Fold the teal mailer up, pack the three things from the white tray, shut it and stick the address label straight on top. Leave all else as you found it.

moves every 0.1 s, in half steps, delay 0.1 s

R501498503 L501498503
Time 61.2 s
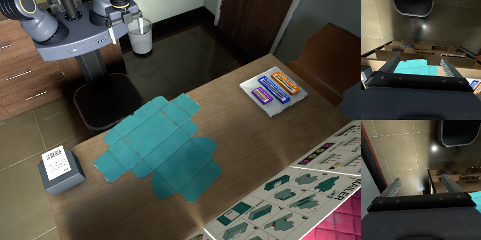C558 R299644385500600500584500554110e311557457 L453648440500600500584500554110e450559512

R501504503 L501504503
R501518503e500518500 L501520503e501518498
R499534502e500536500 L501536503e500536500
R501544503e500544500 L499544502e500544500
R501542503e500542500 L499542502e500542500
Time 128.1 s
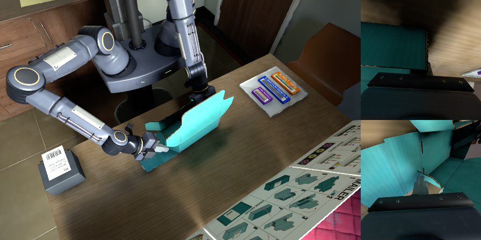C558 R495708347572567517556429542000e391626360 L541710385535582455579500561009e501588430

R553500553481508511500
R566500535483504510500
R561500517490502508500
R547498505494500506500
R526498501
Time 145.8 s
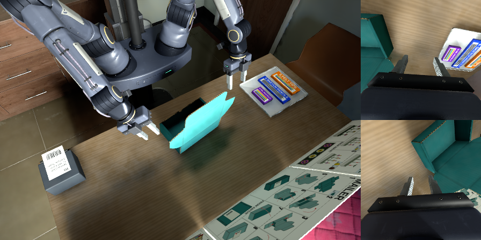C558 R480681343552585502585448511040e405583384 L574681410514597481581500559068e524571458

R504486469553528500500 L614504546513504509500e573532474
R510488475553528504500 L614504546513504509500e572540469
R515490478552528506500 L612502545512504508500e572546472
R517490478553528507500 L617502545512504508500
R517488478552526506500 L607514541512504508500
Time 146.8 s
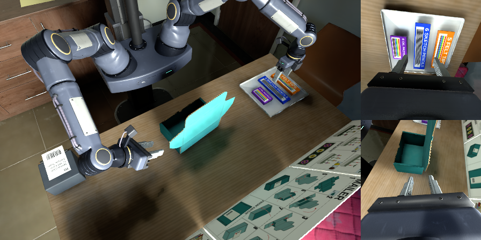C558 R487675328563561549568489427040e418606363 L624694429499600500585501553068e559597447

R506494492522512503500
hold
R502498501
hold
hold
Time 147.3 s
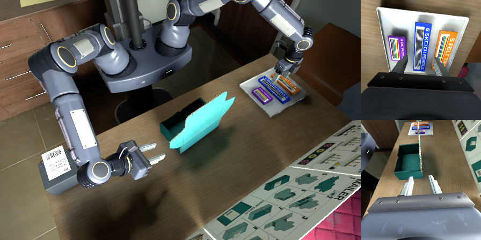C558 R488674326565555552563500422040e419609361 L624695428500600500585500553068e559597447

hold
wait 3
L499516502
L500536500
L500554500
L500566500e519540479
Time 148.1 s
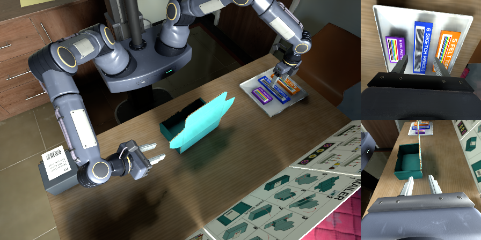C558 R488674326565555552562500422040e419609361 L624702428500600500585500553068e561600445

L500560500
L499542502
L499520502
hold
L499498502
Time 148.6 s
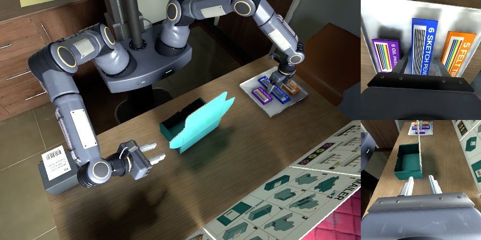C558 R488674326565555552563500422040e419609361 L624713428500600500585500553068e564606443

L499498502500500500474
hold
hold
hold
hold
hold
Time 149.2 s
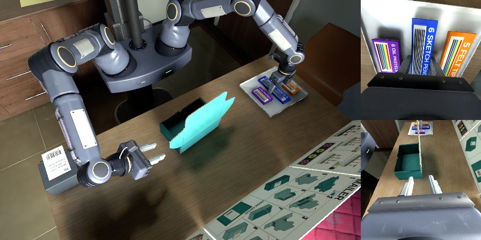C558 R488674326565555552563500422040e419609361 L624712428500600500585500553049e564606443

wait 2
L499468502500500500490
L497434501
R496498502501500498500 L485404497500506500500
L468394493500514500500
R499498502 L433418481500532500500e439434515
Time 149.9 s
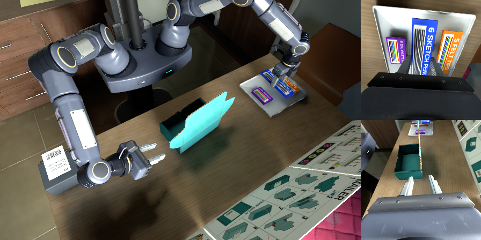C558 R488674326566554552563500422040e419609361 L621694427500600500587500549049e557595447

L398456469500550500500
L380482463500558500500
L378492463502560501500
L375496464502562501500
L378496463500560500500
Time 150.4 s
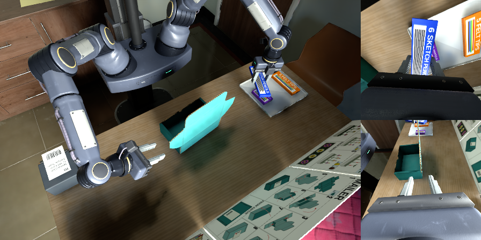C558 R488674326566554552563500422040e419610361 L590688418500600500600500497049e539580452

L378494463499558502500e450474510
L374496461499560502500
L383498459500554500500
L386498451500550500500
L392498439499540502500
